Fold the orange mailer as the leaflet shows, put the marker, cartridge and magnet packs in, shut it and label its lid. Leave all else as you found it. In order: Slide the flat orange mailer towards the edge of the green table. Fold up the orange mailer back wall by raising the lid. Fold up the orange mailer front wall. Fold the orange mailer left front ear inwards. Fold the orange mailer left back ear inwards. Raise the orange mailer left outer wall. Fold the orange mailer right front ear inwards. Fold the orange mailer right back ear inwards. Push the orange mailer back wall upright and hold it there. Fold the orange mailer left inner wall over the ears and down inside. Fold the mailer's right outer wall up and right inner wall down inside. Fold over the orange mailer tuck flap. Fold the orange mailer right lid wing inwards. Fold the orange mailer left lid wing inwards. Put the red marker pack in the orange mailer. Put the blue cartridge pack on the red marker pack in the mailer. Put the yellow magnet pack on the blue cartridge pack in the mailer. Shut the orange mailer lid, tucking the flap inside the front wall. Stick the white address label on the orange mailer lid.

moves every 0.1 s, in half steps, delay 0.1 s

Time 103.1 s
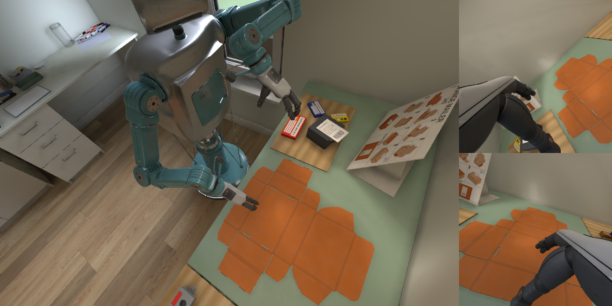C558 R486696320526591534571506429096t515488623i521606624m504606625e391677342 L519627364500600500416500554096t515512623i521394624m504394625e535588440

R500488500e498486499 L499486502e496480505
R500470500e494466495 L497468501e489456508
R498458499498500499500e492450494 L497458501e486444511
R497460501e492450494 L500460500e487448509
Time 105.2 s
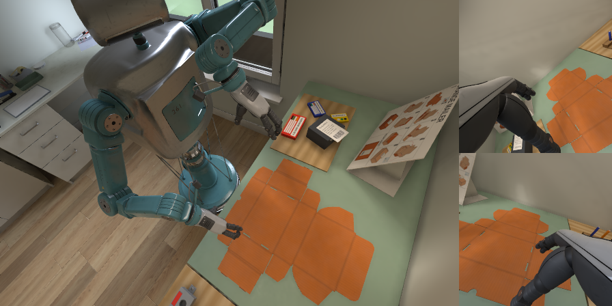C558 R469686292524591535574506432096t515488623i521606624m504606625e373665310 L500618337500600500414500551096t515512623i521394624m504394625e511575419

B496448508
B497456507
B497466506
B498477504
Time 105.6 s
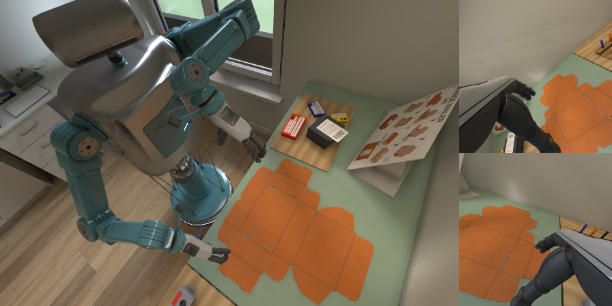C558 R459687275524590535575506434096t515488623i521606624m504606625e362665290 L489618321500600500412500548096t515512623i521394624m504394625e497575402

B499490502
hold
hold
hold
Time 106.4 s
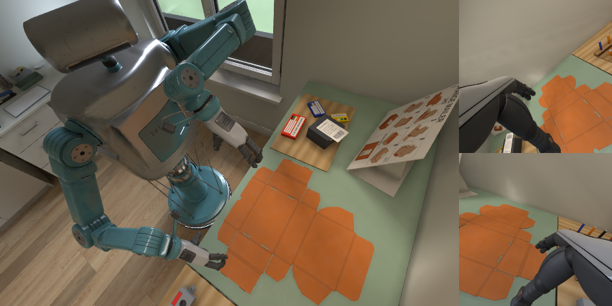C558 R457686272523591535576506435096t515488623i521606624m504606625e359665285 L487618318500600500412500548096t515512623i521394624m504394625e494575398

E514500
E541500
E571500
E589500
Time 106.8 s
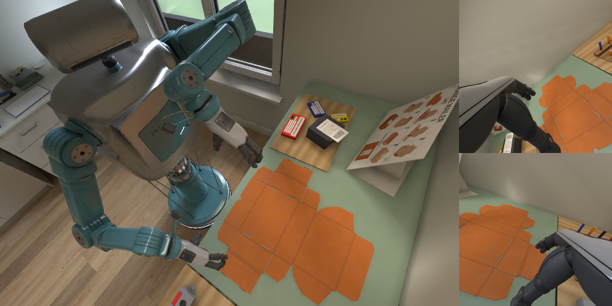C558 R457686272523591535576506435096t515488623i521606624m504606625e359665285 L487618318500600500412500548096t515512623i521394624m504394625e494575398

E586501
E562501
hold
hold
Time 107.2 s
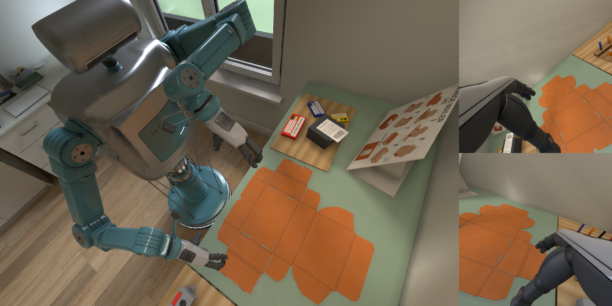C558 R457686272523591535576506435096t515488623i521606624m504606625e359665285 L487618318500600500412500548096t515512623i521394624m504394625e494575398

hold
hold
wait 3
L497502499499500503500
L488508496495498511500
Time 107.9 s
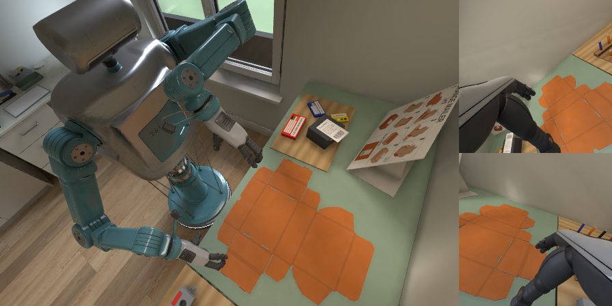C558 R457686272523591535576506435096t515488623i521606624m504606625e359665285 L487618318500600500412500548096t515512623i521394624m504394625e494575398

L473518489491496526500
L454528483485494542500e513526505
L437530478480490560500e516534506
L420524475477486576500e522550511
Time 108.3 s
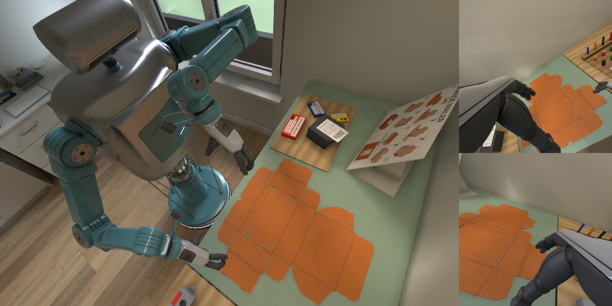C558 R457686272523591535576506435096t515488623i521606624m504606625e359665285 L479622315478597491412484546096t515512623i521394624m504394625e495578398

L408510471477478593500e524566510
L405490470476470611500e525578515
L414462469480460627500e524590520
L435432472488454642500e520594530
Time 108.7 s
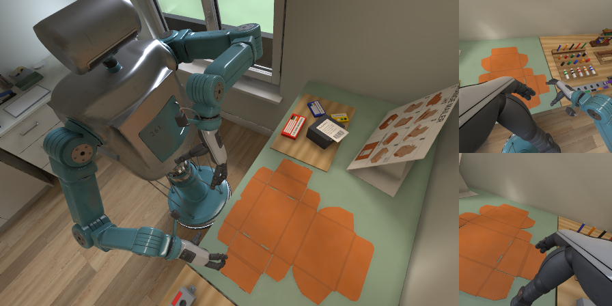C558 R457686272523591535576506435096t515488623i521606624m504606625e359665285 L457621308424556468435434538096t515512623i521394624m504394625e500591401

L470410474497448655500e514602531
L520398476506444665500e507608539
L577402481514446677500e499612544
L633424492518448683500
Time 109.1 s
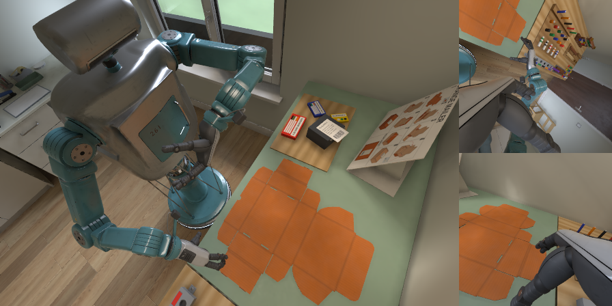C558 R457686272523591535576506435096t515488623i521606624m504606625e359665285 L455598302432464435523407528096t515512623i521394624m504394625e503611407

L680464505525454689500
L710514521524460692500
L721570541521462691500
L712624559517466689500
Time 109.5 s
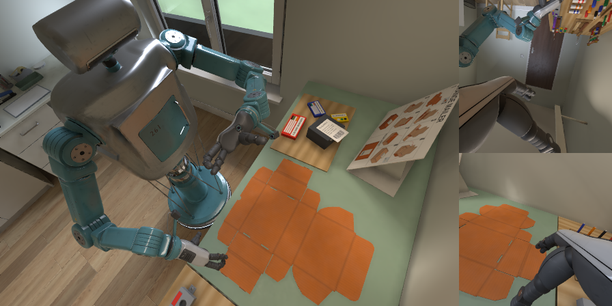C558 R457686272523591535576506435096t515488623i521606624m504606625e359665285 L497594303531451419592493539096t515512623i521394624m504394625e500634418

L687666576511466684500
L652692588506466672500
L611704599503464660500
L571704604500464645500
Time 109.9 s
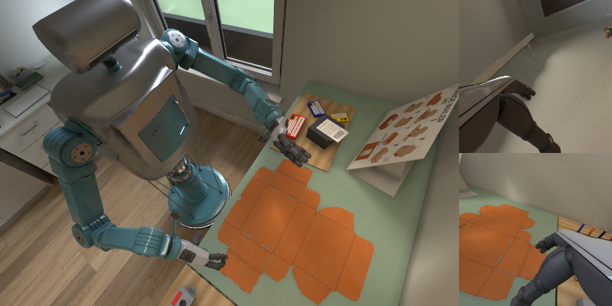C558 R457686272523591535576506435096t515488623i521606624m504606625e359665285 L535632320565531431525577558096t515512623i521394624m504394625e491650432

L535690602499464629500
L512668596500466614500e460530551
L494642584500468597500e468520546
L485614573501472577500
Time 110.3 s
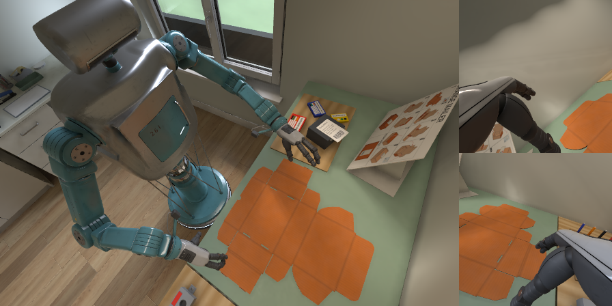C558 R457686272523591535576506435096t515488623i521606624m504606625e359665285 L540671341529577443442562553096t515512623i521394624m504394625e481660444

L481584557502476559500
L484556540501484540500
L489532522501490523500
hold
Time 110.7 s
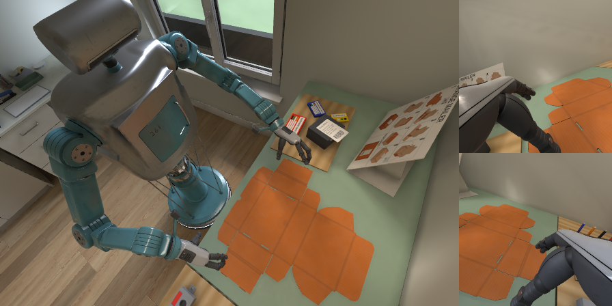C558 R457686272524591535576506435096t515488623i521606624m504606625e359665285 L536688352506584445416534542096t515512623i521394624m504394625e475662451

L498502501
hold
hold
R539526483 L522532475510502515500
R580552468 L542564452520502530500
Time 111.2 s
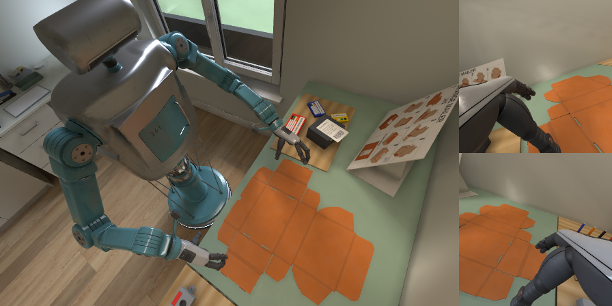C558 R458687272524591535576506435096t515488623i521606624m504606625e359665285 L535690352504584447414531542096t515512623i521394624m504394625e475663451

R600566459 L549574445524500535500
R598564460 L539568454521500531500
R588558466 L528562466517500525500
R580554472 L520558476515498519500
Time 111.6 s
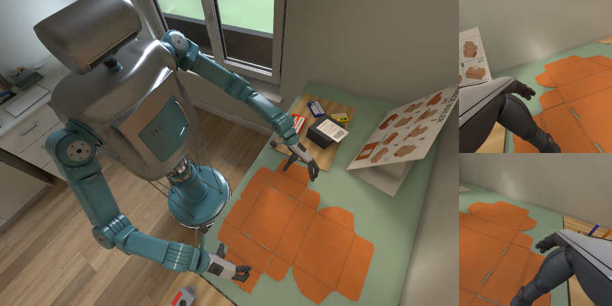C558 R478700264523590536576507435096t515488623i521606624m504606625e377667284 L543705342482590460411503545096t515512623i521394624m504394625e485657432

R568554475 L513538487510498510500
R553550481 L505514497
R529532490
R511512498
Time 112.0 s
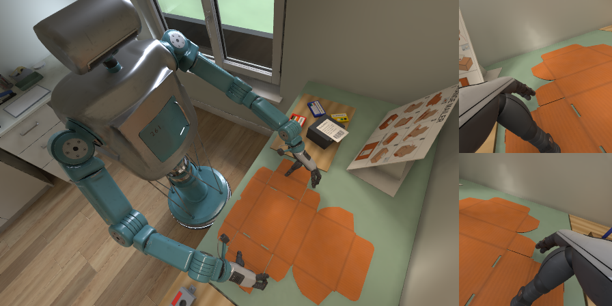C558 R490711259523590536576507435096t515488623i521606624m504606625e392665285 L545711340477591465411494545096t515512623i521394624m504394625e487654421

L500500500500500500500
hold
hold
R500512500 L498512501
R500524500498502501500 L498524501
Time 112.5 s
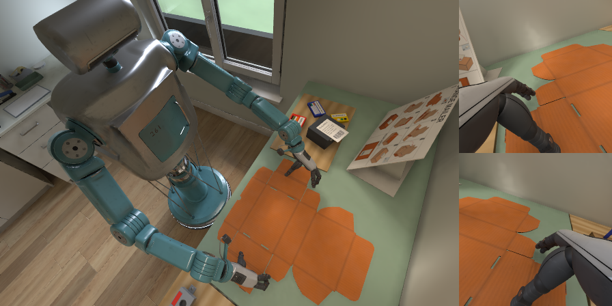C558 R491711259523591535576506435096t515488623i521606624m504606625e394664285 L545711340477591465411494545096t515512623i521394624m504394625e487654421

R501526502 L498528501
R501520504 L497522499
R498512508 L491512497
R496510515 L483508497
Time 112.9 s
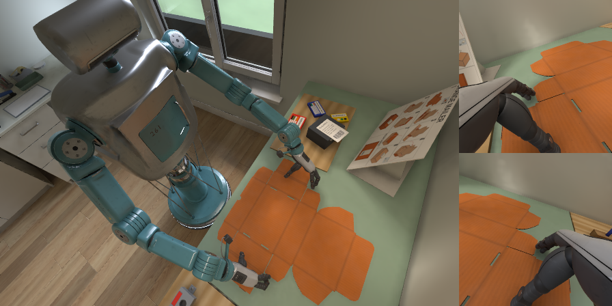C558 R491715259524591534575505434096t515488623i521606624m504606625e394665287 L545715340477591465411495545096t515512623i521394624m504394625e486655420

R496510519 L481508496
R495508521 L479508497
R491508518m499496501 L478506503m499503501
R487508513504498502500 L480506509m499504501
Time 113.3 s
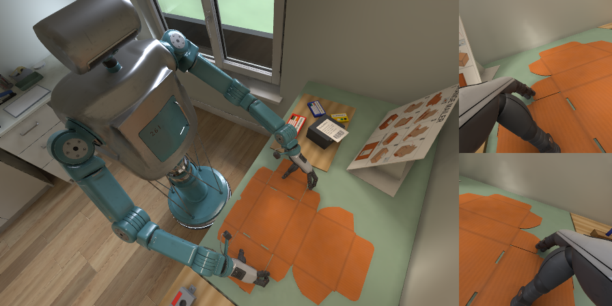C558 R491716262524591533575504434096t515488623i521606624m505610624e393666288 L542716339478591464411496545096t515512623i521394624m505391624e485656421

R480508514m499494502 L475506517502498503500m499505502
R472506519502498503500 L468506524m499506502
R464506525502496503500m499493502 L457506529501496504500
R457508529502496503500m498493502 L449508535m498507501
